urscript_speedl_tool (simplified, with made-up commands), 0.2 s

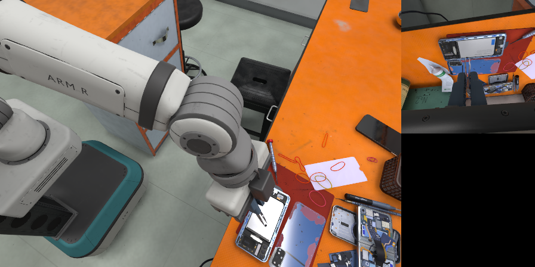R 95 384 63, 40 88 -25, 53 1 85, 6. Camera 516, -1 88 47, 100 1 0

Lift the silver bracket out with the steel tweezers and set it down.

speedl(in_tool([0.028, -0.111, 0.019, -0.03, -0.01, -0.04]), a=5)
rq_move(236)
